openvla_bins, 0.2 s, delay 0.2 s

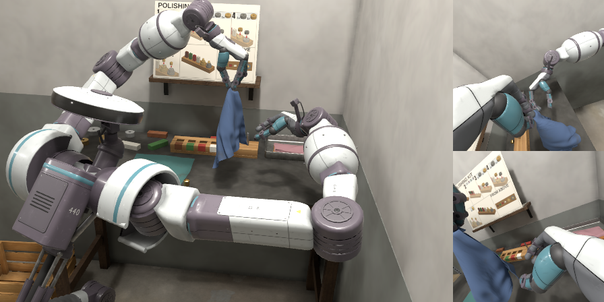R 121 -64 1511, -84 39 38, 21 -41 88, 37, tips 22 29 153, 30 87 155, 6 87 155. L 22 -228 1444, -2 90 43, -100 2 -9, 0, tips 21 -45 152, 30 -60 154, 6 -58 153. Base. Camera 1582, 3 -90 -43

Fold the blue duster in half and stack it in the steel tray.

121 128 127 128 137 133 81 128 128 128 128 128 128 128 128 128 128 128 128 128 128 128 0 128 128 128 128 128 128 128 128 128 128 128 128
